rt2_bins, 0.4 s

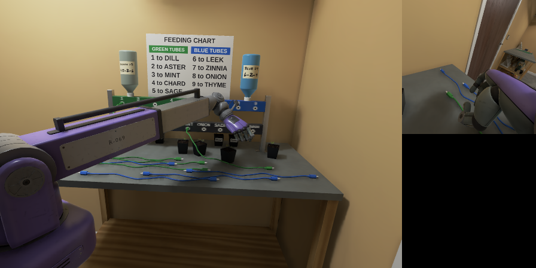R 743 -320 117, 26 -37 -89, -67 -74 12, 9, tips 17 28 104, 18 68 105, 6 36 86, -8 31 78, -18 32 70. Base. Camera -139 -496 402, 87 40 -28, 42 -91 3

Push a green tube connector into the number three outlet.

0 126 86 96 140 117 87 232 128 128 128 128 128 128 128 128 128 128 128 128 128 128 128 128 128 128
